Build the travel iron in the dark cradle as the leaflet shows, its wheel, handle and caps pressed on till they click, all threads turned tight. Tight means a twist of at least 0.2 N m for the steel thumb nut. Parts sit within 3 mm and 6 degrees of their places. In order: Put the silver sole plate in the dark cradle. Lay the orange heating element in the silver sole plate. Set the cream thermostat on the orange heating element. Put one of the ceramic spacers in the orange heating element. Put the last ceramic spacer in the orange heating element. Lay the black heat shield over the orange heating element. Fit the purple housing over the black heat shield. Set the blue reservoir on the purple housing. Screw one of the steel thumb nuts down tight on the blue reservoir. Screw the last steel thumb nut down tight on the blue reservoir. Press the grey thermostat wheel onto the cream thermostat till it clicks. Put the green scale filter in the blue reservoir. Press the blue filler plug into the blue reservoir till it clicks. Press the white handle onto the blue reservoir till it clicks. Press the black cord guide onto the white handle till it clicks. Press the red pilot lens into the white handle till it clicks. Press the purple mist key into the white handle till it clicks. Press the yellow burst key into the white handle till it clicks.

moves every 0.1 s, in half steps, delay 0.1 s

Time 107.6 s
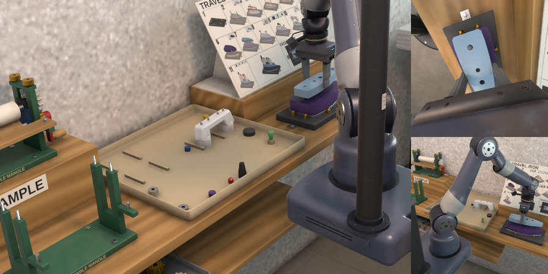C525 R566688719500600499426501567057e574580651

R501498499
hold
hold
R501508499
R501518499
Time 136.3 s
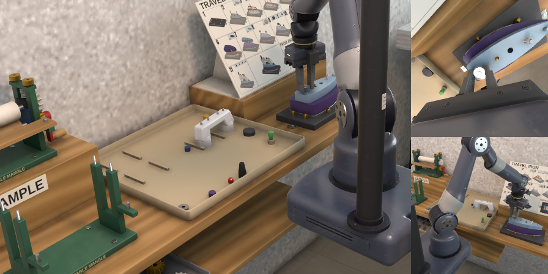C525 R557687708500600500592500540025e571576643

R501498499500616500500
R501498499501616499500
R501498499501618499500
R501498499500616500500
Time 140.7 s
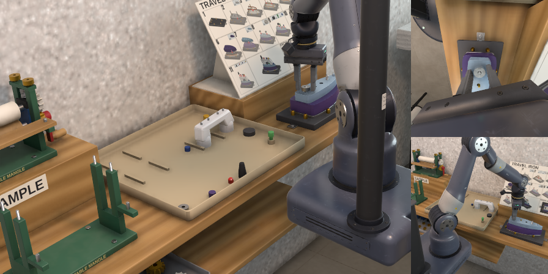C525 R557687708500600500405500531033e571576643

hold
hold
R501498499500500500500
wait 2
R500500500500500500484
hold
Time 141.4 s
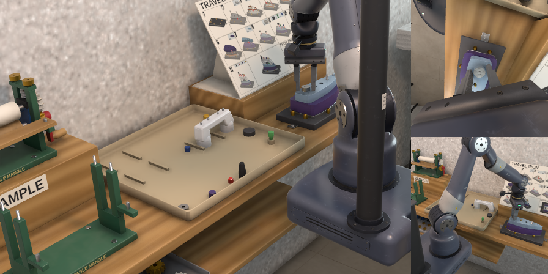C525 R557687708500600500402500520033e571576643

hold
hold
hold
R501498499500500500492
R501498499500526500500
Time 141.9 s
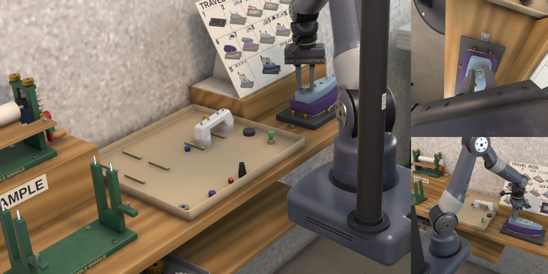C525 R557687708500600500402500520024e571576643

R501500499501572499500
R501500499501606499500
R501500499500616500500
R501500499500616500500
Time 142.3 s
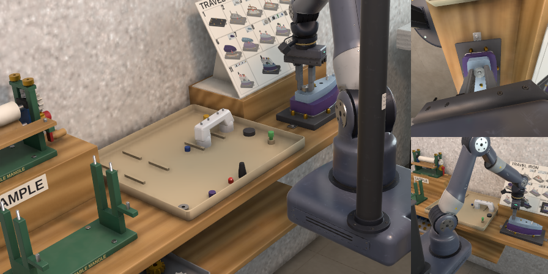C525 R557687708500600500421500561023e571576643

R501500499501616499500
R500500500501618499500
R500500500500616500500
R500500500500614500500
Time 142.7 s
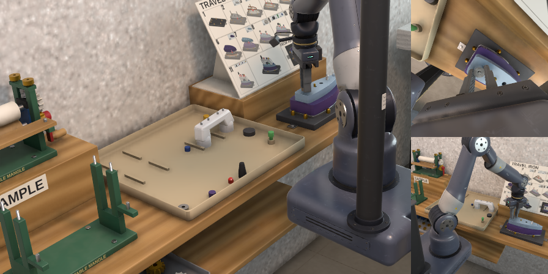C525 R557687708500600500497500600023e571576643

R500500500500616500500
R500500500501616499500
R500500500501618499500
R500500500501618499500
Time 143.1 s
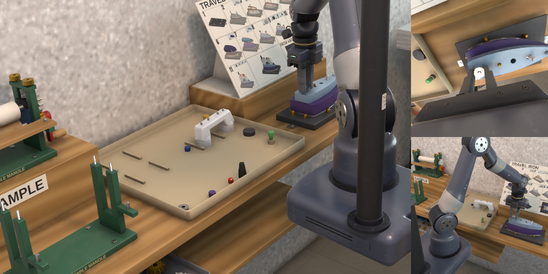C525 R557687708500600499574500567023e571576643

R500500500503618500500
R500500500503616500500
R500500500500614500500
R500500500500616500500
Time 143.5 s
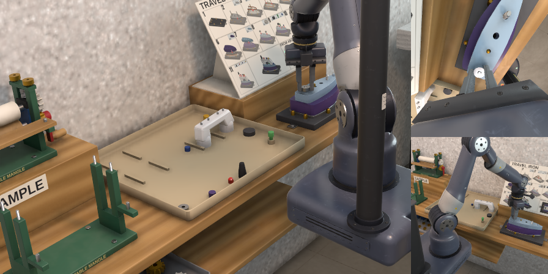C525 R557687708500600500599500486023e571576643

R501500499500614500500
R501500499500618500500
R503500500501618499500
R503500500501618499500
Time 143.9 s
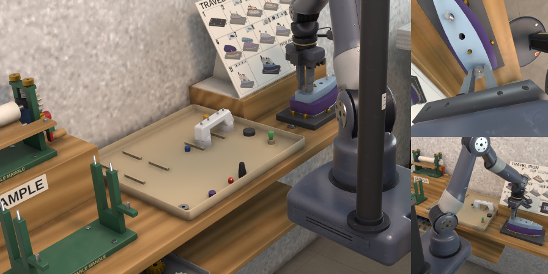C525 R557687708500600500554500416023e571576643

R501500499500616500500
R501500499500618500500
R501500499501616499500
R501498499501590499500
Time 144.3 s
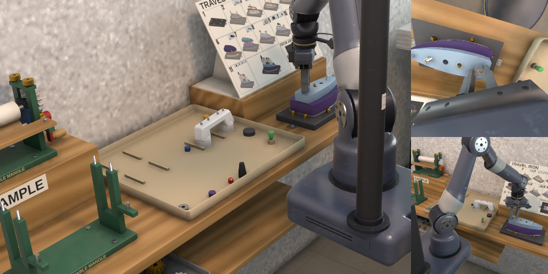C525 R557687708500600500469500405023e571576643

R501498499500546500500
hold
hold
R501498499500500500510
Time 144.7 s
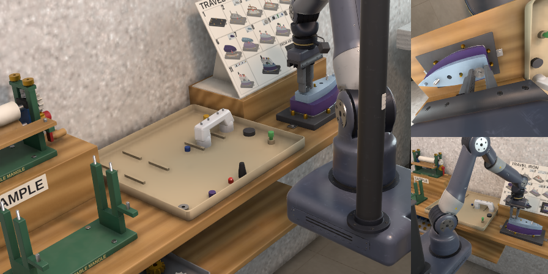C525 R557687708500600500433500425023e571576643

hold
hold
R500500500
R500500500500492500500
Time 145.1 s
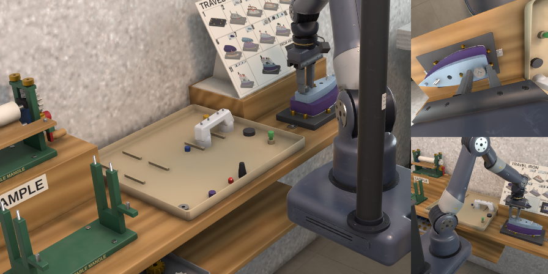C525 R557687708500600500433500425033e571576643

R500500500500450500500
R501500499500408500500
R501500499500390500500
R501498499500386500500
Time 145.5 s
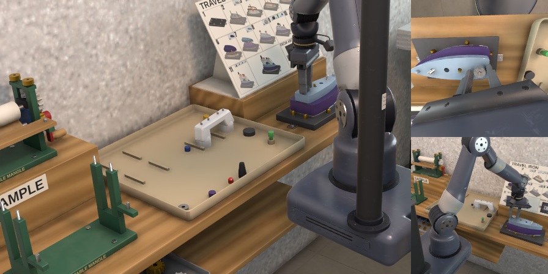C525 R557687708500600500464500407033e571576643

R500498500500382500500
R500498500500382500500
R500500500500382500500
R501500499500382500500
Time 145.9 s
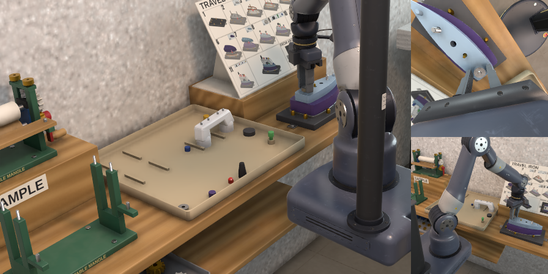C525 R557687708500600500547500412033e571576643

R501500499500384500500
R500498500500386500500
R500498500500386500500
R501500499499384499500
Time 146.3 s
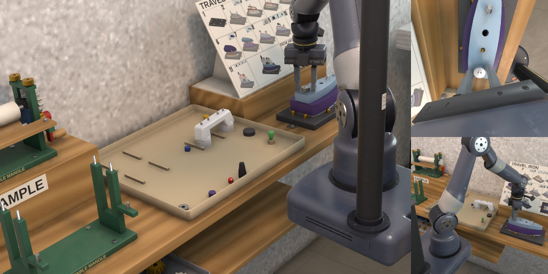C525 R557687708500600500598500480033e571576643

R501500499499382499500
R499500499500384500500
R500498497499386501500
R501498499500384500500
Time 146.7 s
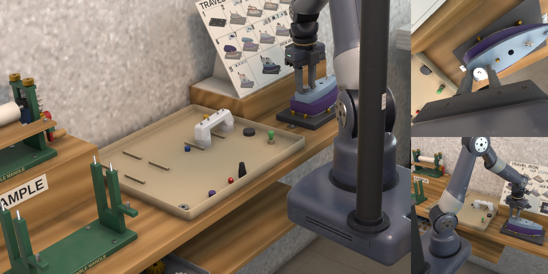C525 R557687708500600500578500563033e571576643

R501500501500384500500
R500500500500386500500
R501500499500382500500
R501498499500384500500
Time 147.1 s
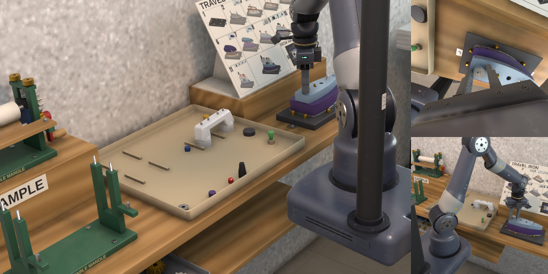C525 R557687708500600500502500600033e571576643

R501498499500386500500
R500500500500386500500
R500500500500382500500
R500500500500390500500
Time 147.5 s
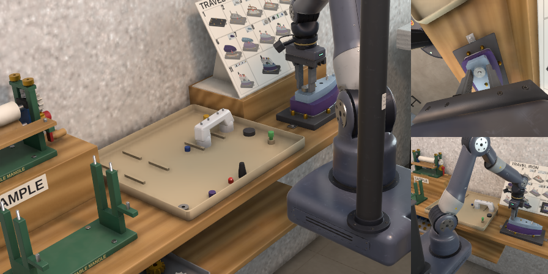C525 R557687708500600500425500567033e571576643

R501498499500434500500
R501498499500476500500
hold
hold
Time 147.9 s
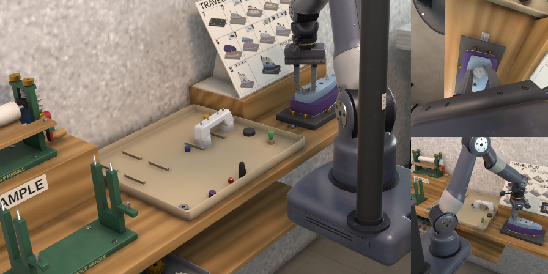C525 R557687708500600500402500520033e571576643

R500500497500502500483
hold
R500500500
hold
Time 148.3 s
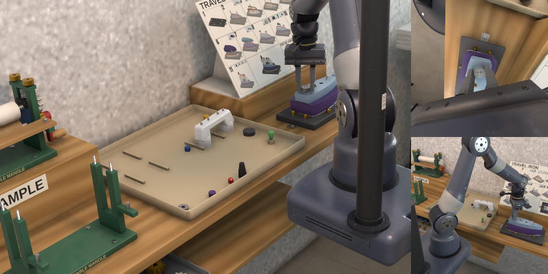C525 R557687708500600500402500520025e571576643

R500500500500508500500
R500500500500548500500
R500500500500592500500
R500500500501614499500
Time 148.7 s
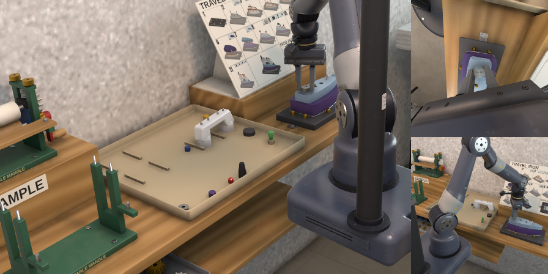C525 R557687708500600500406500534025e571576643

R500500500501618499500
R500500500500618500500
R500500500500616500500
R500500500500618500500
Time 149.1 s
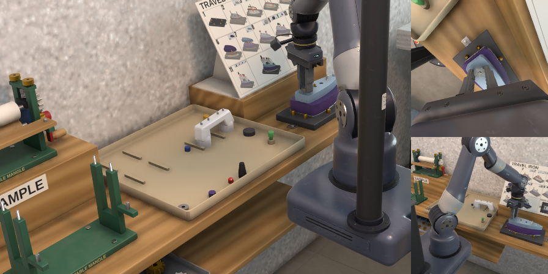C525 R557687708500600500465500594025e571576643

R501500499500614500500
R501500499500614500500
R501500499500618500500
R501500499501616499500
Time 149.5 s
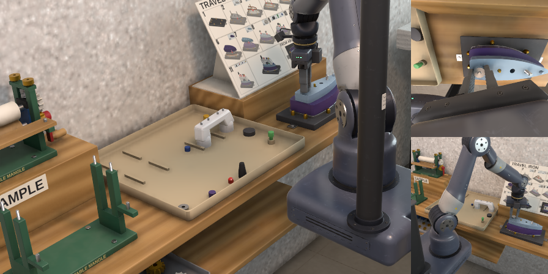C525 R557687708500600499550501587025e571577643

R500500500501616499500
R500500500501618499500
R500500500501618499500
R500500500501618499500
